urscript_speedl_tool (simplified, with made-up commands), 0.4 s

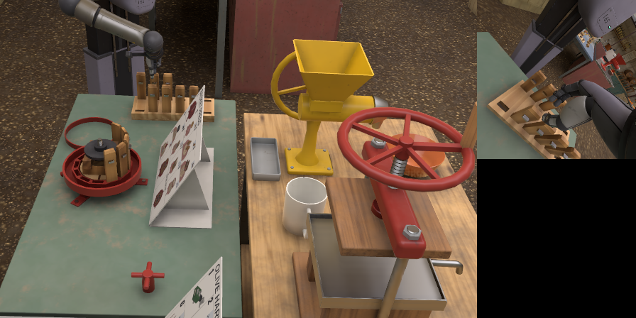R -254 1029 1856, 0 100 0, -5 0 100, 24, tips 13 21 104, 20 57 105, 6 58 105, -8 34 55. Base. Camera 1225, 4 60 80, 100 -6 0

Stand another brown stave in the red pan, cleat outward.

speedl(in_tool([0.003, -0.002, 0.051, 0.00, 0.00, 0.00]), a=5)
rq_move(180)
set_thumb([0.000, 0.000, 0.000])
set_index([0.000, 0.000, 0.000])
set_middle([0.000, 0.000, 0.000])
set_ring([0.000, 0.000, 0.000])
set_base([0.000, 0.000, 0.000])
